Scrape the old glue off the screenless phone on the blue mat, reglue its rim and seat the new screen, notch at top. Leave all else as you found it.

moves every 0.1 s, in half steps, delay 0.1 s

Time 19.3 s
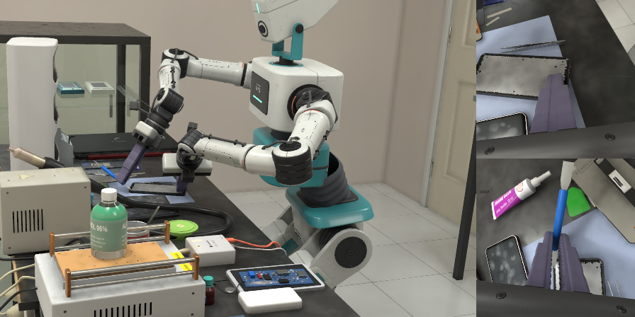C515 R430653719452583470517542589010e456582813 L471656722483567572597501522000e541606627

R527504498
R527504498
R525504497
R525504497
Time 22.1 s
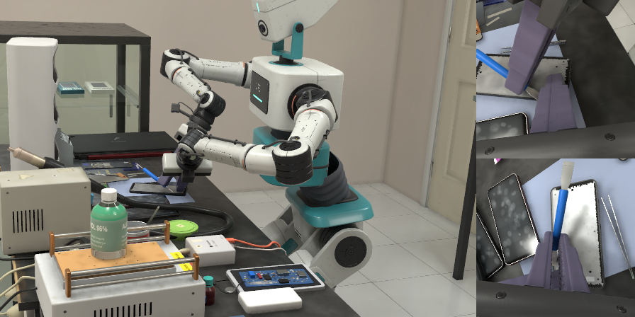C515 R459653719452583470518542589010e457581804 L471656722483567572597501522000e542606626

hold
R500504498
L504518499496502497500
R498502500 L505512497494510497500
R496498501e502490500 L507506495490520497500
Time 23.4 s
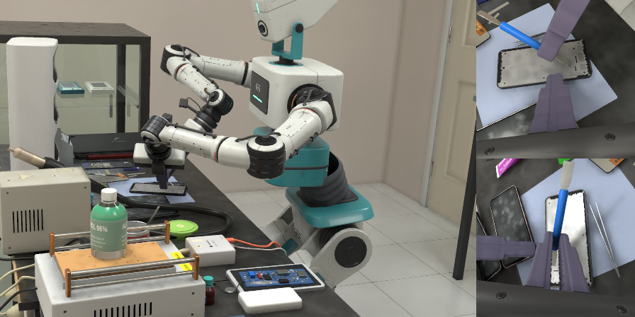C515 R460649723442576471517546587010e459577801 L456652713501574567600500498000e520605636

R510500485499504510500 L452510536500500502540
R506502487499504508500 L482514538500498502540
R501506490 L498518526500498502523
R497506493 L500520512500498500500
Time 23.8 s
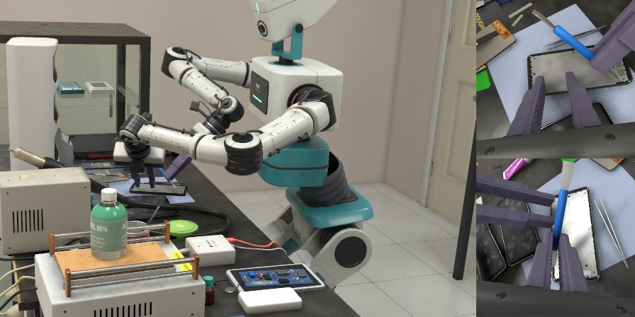C515 R462649721435571473516548586010e460578795 L447654719501574567600500498039e514606641

R495506495 L499520504
R494506497 L500518502
hold
L502518500
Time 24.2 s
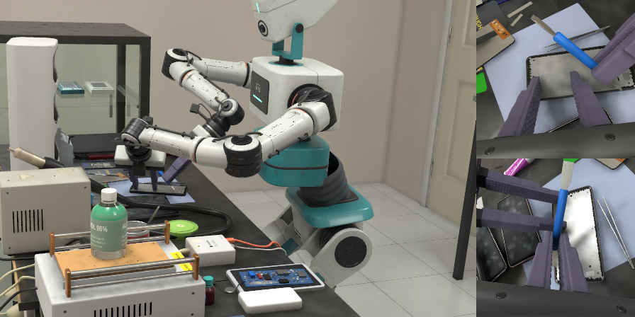C515 R461650720435571473516548586010e460579794 L447656721501574567600500499042e513608641

hold
hold
R498504498
R496508497
R496508499
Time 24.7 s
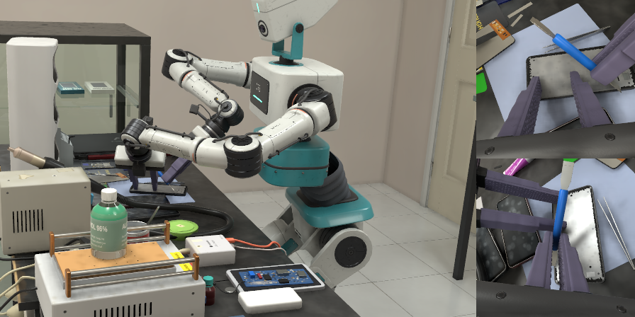C515 R461651719435571473516548586010e460580794 L447656721501574568600500499042e514608641

R496508499
R500506498501500496500e500498500
R506508499501498492500e499496504
R512508498501494490500
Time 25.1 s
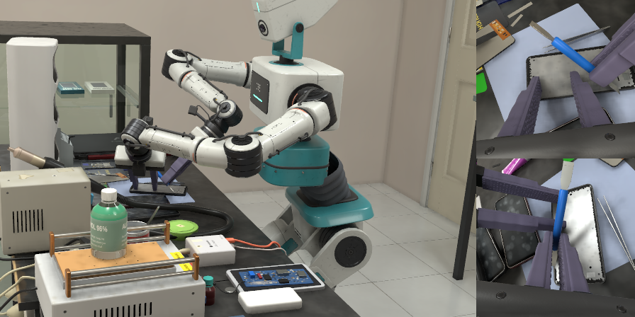C515 R461652719437572473517548586010e460579795 L447656721501574568600500499042e514608641

R517508496502492488500
R519508495504492486500
R519510495502494486500
R519510497502494486500
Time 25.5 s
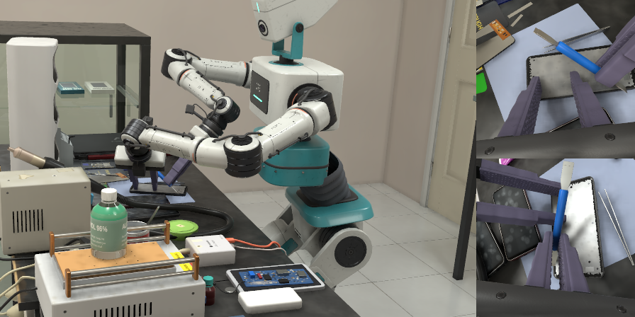C515 R463652719443577471517545587010e459579797 L447656721501574568600500499042e514608641

R516508500502494488500
R514508504
R507506509
R504506513502498498500
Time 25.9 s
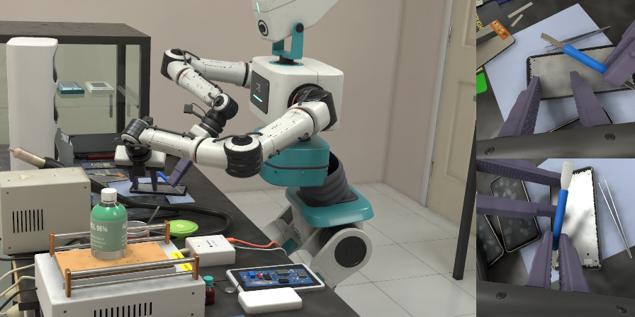C515 R465653719448580470518545588010e458580799 L447656721500574568600500499042e514608641

R502506516
R500506516
R499506518
R499506518
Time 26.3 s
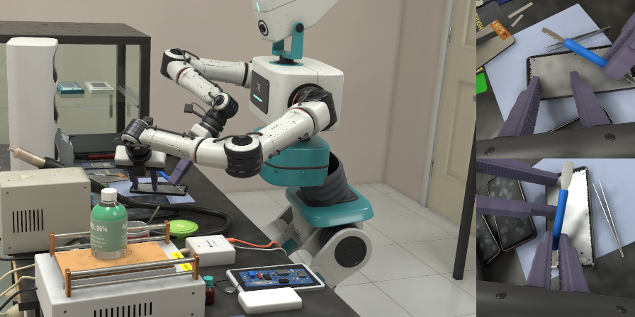C515 R466653722449580469517545588010e458580802 L447656721500574568600500499042e514608641

R499506518
R499506518
R497506518
R499506518e499492510
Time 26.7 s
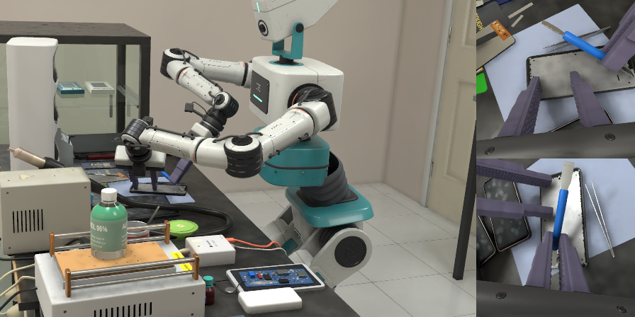C515 R466653725449580469517545588010e457580805 L447656721500574568600500499042e514608641

R499506518
R499506520
R497506518
R499506518
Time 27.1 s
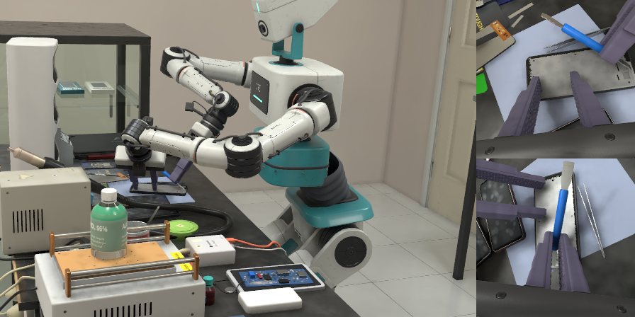C515 R466653728449580469517545588010e457579807 L447656721500573568600500499042e514608641

R499506518
R499506520
R497506518
R497506518
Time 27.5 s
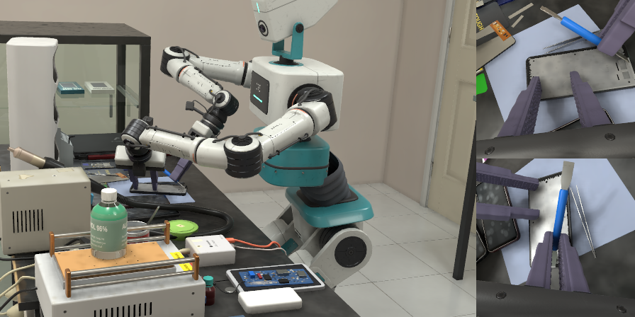C515 R466653731449580469517545588010e457579810 L447656721500573568600500499042e514608641

R499506518
R497506518
R498506516
R498506512
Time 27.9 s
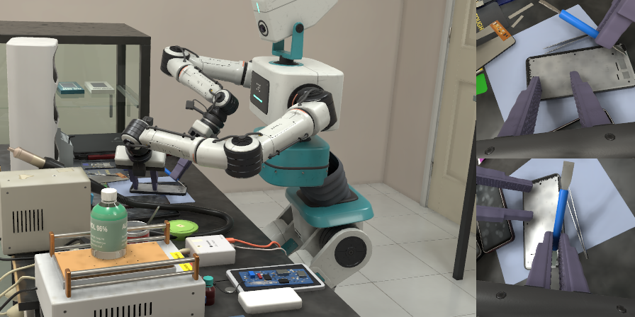C515 R466653734449580469517545588010e457579813 L447656722500573568600500499042e514608641

hold
hold
hold
R495494505
R487484506e503482510
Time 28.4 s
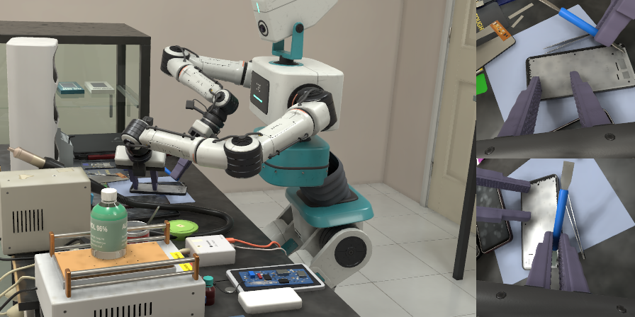C515 R466653734449580470517544588010e457579814 L447656722500573568600500499042e514608641

R465480503e502480529
R445486502500500498500e502486541
R419492502501498496500
R399498502
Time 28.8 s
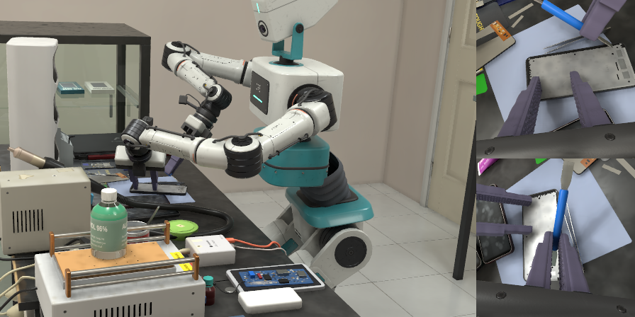C515 R457649736450581470517543589010e457576822 L447656722500573568600500499042e514608641

R391500500500498498500e502508545
R393502497501498496500e502504527
R413504475e499504494
R436504452
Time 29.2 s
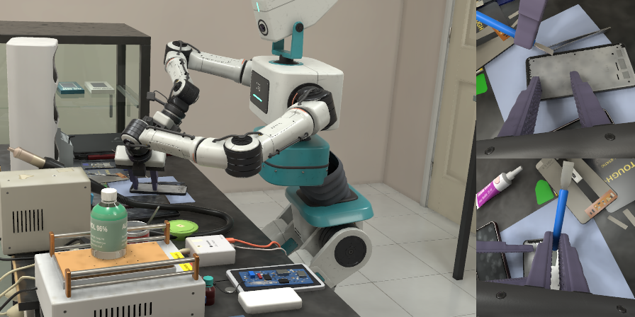C515 R433649735453583470517542589010e457577827 L447656722500573568600500499042e514608641

R467506435
R490508432
R501512448
R506514471
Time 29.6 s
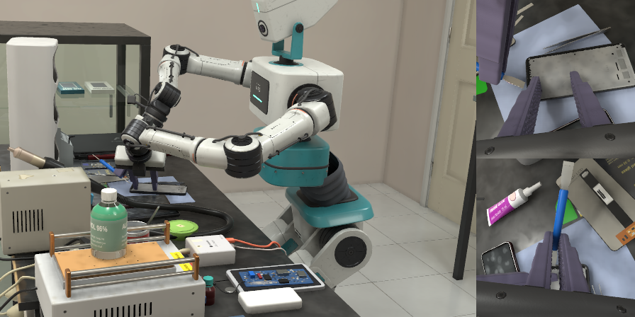C515 R427650723453583470517542589010e456579817 L447656721500573568600500499042e514608641

R506510489
R503506496
hold
hold
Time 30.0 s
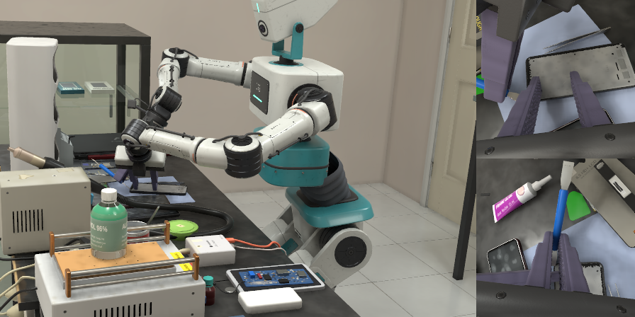C515 R428652719452583470517542589010e456581813 L447656721500573568600500499042e514608641

hold
hold
hold
R498502498
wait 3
R498506500500498498500
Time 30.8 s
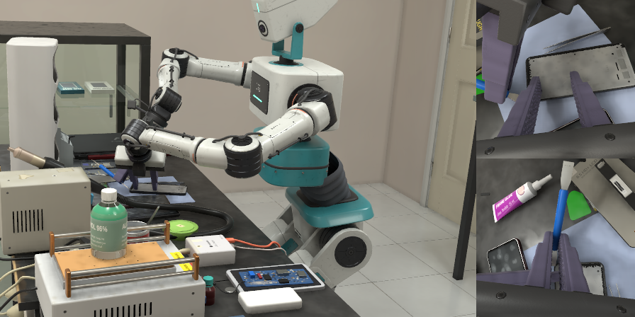C515 R428652719452583470517542589010e456581813 L447656721500573568600500499042e514608641

R500508502500496498500e499500504
R499506506500496500500e501494510
R497506510
R496504512
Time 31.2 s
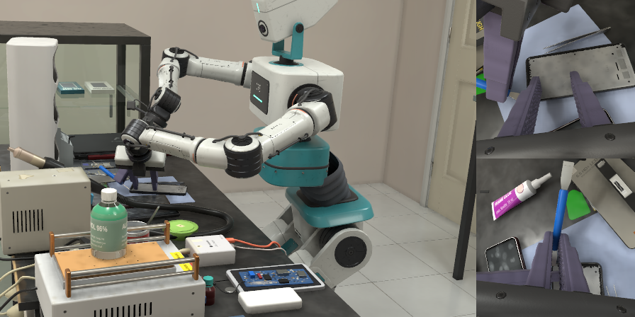C515 R428653720453583468515543589010e456581814 L447656721500573568600500499042e514608641

R496504516
R497504518
R497504520
R497504520
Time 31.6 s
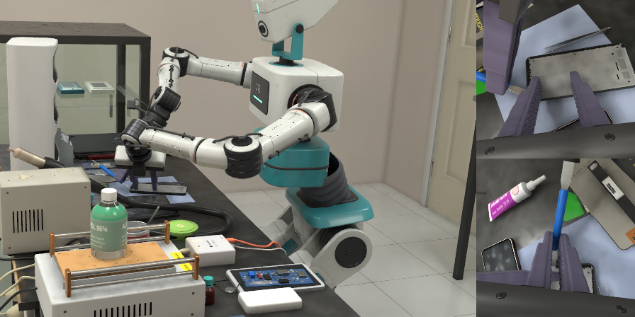C515 R428653723453583468515543589010e456581818 L447656721500573568600500499042e514608641

R497504520
R497504520
R497504518
R497504520
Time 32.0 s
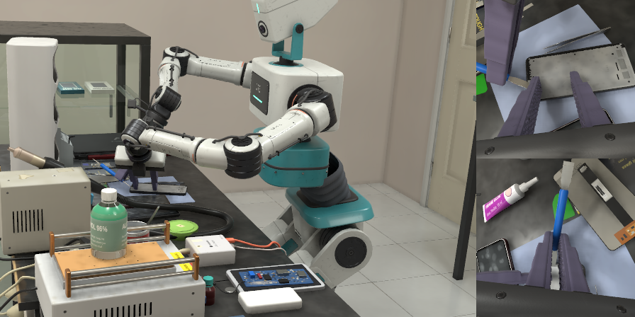C515 R427653727454583468515543589010e456581821 L447656722500573568600500499042e514608641

R497504518
R497502518
R497504520
R497502518
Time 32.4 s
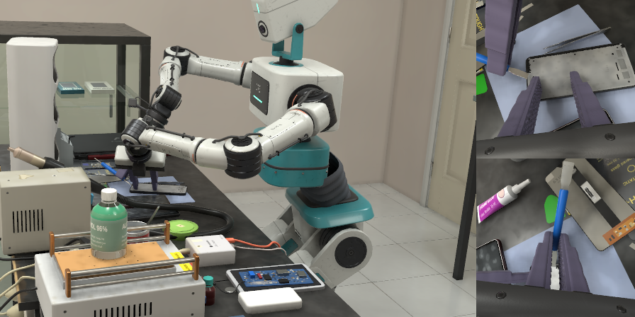C515 R427653730453583468515543589010e457581825 L447656722500573568600500499042e514608641

R499502518
R499504518
R500502516e502492512
R500504514
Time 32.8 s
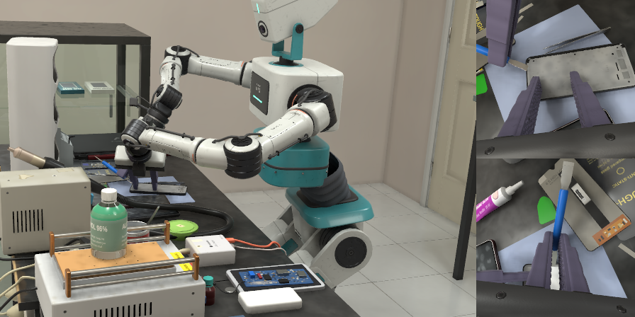C515 R427653734453583469515542589010e457580828 L447656722500573568600500499042e514608641

R501502508
R501502506
hold
hold
